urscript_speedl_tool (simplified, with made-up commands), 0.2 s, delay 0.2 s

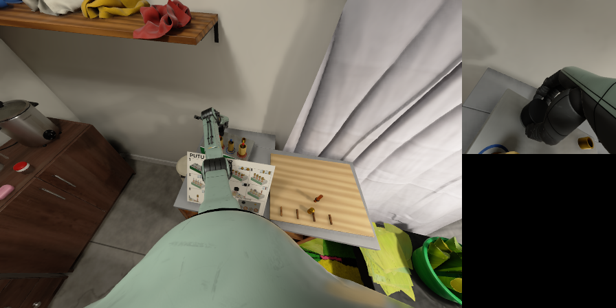R -60 753 758, 0 100 2, 45 -2 89, 47, tips 20 21 148, 31 87 149, 8 88 148, -13 52 67. Base. Camera 1648, 2 80 60, 100 -2 0

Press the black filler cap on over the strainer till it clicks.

speedl(in_tool([0.000, 0.000, -0.023, 0.00, 0.00, 0.00]), a=5)
rq_move(184)
set_thumb([0.000, 0.000, 0.000])
set_index([0.000, 0.000, 0.000])
set_middle([0.000, 0.000, 0.000])
set_ring([0.000, 0.000, 0.000])
set_base([0.000, 0.000, 0.00])
